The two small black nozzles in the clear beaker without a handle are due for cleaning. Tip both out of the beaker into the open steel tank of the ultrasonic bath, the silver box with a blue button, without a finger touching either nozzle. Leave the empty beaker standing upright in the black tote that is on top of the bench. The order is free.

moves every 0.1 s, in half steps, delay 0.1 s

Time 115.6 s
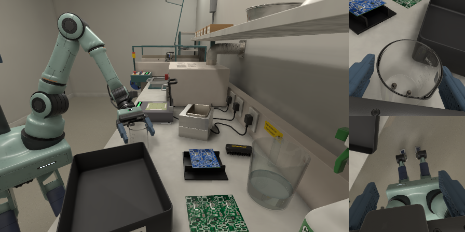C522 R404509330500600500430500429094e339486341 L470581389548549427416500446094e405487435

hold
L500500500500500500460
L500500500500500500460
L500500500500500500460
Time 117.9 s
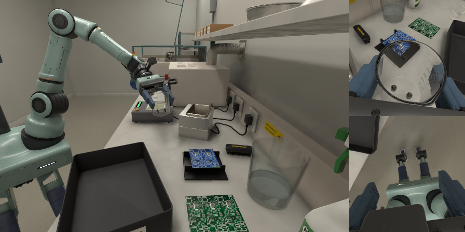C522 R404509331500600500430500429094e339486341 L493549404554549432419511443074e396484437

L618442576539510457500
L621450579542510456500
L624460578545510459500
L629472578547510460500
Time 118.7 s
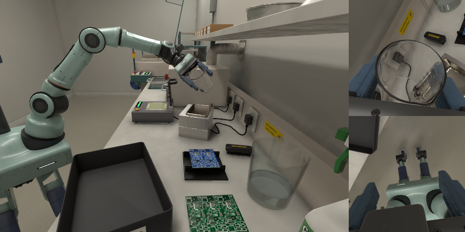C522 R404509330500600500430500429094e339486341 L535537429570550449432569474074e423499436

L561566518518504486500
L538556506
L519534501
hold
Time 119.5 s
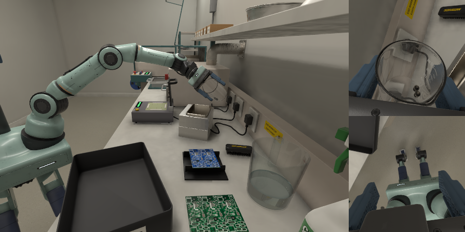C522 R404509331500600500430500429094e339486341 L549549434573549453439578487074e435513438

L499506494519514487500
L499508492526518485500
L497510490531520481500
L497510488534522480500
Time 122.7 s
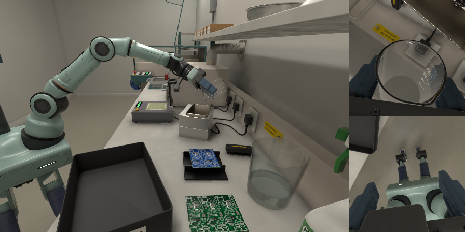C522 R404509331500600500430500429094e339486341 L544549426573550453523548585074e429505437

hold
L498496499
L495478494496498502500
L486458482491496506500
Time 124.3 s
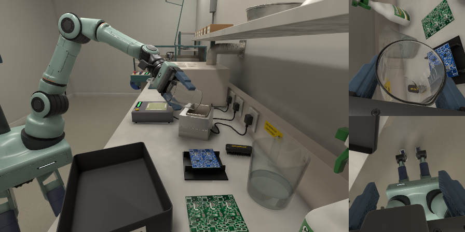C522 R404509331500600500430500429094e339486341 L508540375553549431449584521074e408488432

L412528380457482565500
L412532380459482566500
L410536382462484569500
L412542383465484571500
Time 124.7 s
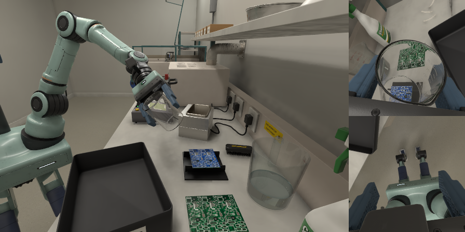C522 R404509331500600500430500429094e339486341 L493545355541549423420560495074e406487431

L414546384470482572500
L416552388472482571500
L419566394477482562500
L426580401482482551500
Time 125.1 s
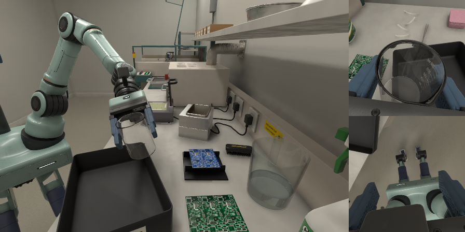C522 R404509331500600500430500429094e339486341 L478553335529549418404520478074e410488427

L444592424489488532500
L464598451
L482590477499498504500
L492578491
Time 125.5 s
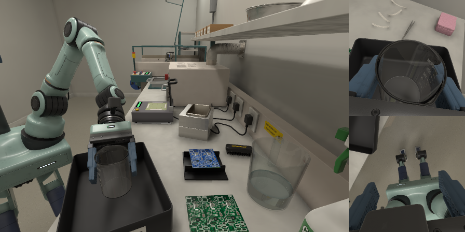C522 R404509330500600500430500429094e339486341 L469569322525549416404500472074e418493420

L498558499
L500546503
L500528500
L500520500
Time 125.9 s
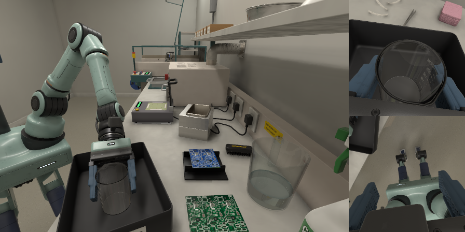C522 R404509330500600500430500429094e339486341 L468579322525549416404500471074e423498415

hold
L500504500
hold
hold
L500504500500500500520
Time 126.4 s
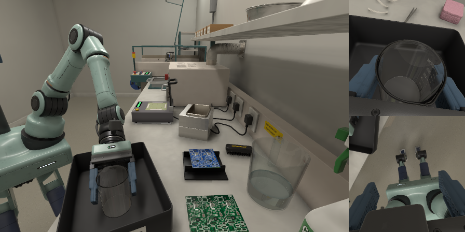C522 R404509331500600500430500429094e339486341 L468580322525548416404500471074e424499414

hold
hold
hold
L499492504
L498478509
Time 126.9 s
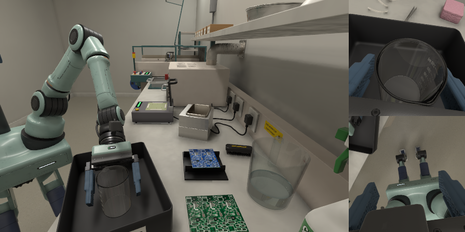C522 R404509331500600500430500429094e339486341 L468581322525548416404500471094e424499414

L494456518
L491434528
L488420543
L486412557
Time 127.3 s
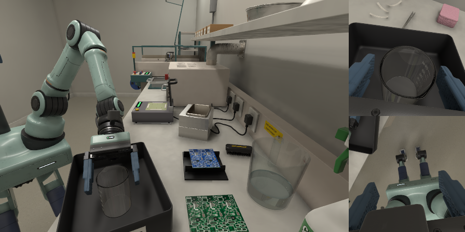C522 R404509330500600500430500429094e339486341 L467573325525548416404500471094e420496418

L481418563
L480430565
L482448559
L487464548
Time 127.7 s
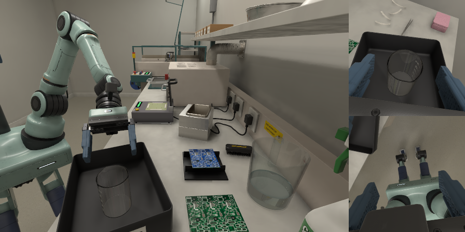C522 R404509331500600500430500429094e339486341 L464560335525548416404500471094e408488427

L491478533
hold
hold
hold
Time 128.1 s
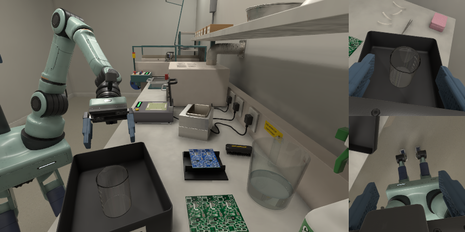C522 R404509331500600500430500429094e339486341 L462556341525548416404500471094e402485431

hold
hold
hold
hold
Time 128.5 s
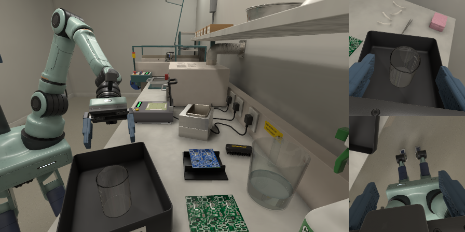C522 R404509331500600500430500429094e339486341 L463556341525549416404500471094e402485431

hold
hold
hold
hold
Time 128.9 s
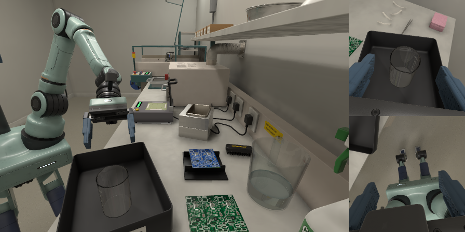C522 R404509331500600500430500429094e339486341 L463556341525549416404500471094e402485431

done
